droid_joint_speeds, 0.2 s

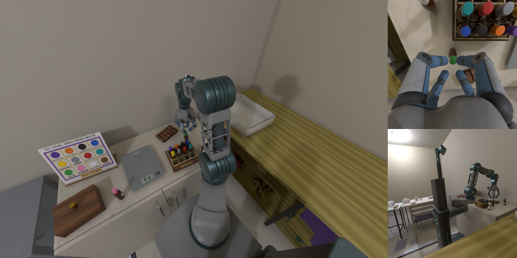R joints 47 -33 9 112 0 59 -49, 506 -199 126, 0 0 -100, 81 59 0, 32, tips 0 -25 157, 25 0 158, 0 25 157, -25 0 157. Torso joints 557. Base. Camera 5 114 711, 56 -42 -71, -60 -80 0

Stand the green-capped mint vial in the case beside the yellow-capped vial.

[0.00, -0.02, 0.07, 0.14, 0.00, -0.21, 0.02, 0.80, 0.000, 0.000, 0.000, 0.000, 0.000, 0.000, 0.000, 0.000, 0.000, 0.000, 0.000, 0.000, 0.000, 0.000, 0.000, 0.00]
